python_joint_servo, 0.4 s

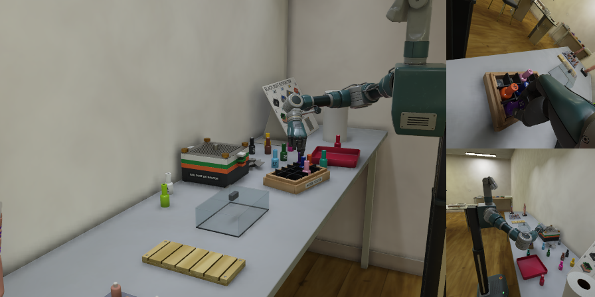R joints 57 55 -66 99 109 -78 -76, 444 -147 976, -2 2 -100, -37 93 3, 5, tips 15 33 124, 15 62 125, 7 45 63, -10 42 56, -22 42 51. Torso joints 788. Base. Camera 124 1592 1488, 34 -90 -27, -94 -35 -2
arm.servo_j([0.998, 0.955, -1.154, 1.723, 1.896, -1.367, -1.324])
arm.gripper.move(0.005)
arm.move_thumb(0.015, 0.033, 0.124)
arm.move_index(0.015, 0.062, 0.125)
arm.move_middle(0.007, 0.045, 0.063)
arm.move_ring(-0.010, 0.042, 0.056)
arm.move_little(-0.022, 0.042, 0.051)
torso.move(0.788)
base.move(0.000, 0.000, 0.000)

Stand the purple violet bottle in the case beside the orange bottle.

arm.servo_j([0.998, 0.957, -1.153, 1.723, 1.897, -1.368, -1.325])
arm.gripper.move(0.007)
arm.move_thumb(0.015, 0.031, 0.124)
arm.move_index(0.015, 0.064, 0.126)
arm.move_middle(0.007, 0.044, 0.063)
arm.move_little(-0.021, 0.041, 0.051)
